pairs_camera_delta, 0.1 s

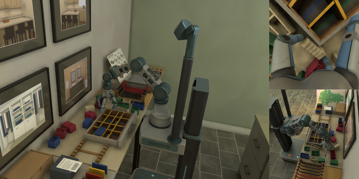R -234 142 1883, -8 93 35, -98 -15 17, 99, tips 0 -59 158, 124 0 138, 0 59 157, -124 0 138. Base. Camera 1749, 7 -91 -41

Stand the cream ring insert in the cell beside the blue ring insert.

position x=+0 y=+0 z=+0 grip=-1 thumb thumb_x=+0 thumb_y=+2 thumb_z=+0 index index_x=+0 index_y=+0 index_z=+0 middle middle_x=+0 middle_y=-2 middle_z=+0 ring ring_x=+0 ring_y=+0 ring_z=+0 | base forward=+0 left=+0 turn_left=+0.0
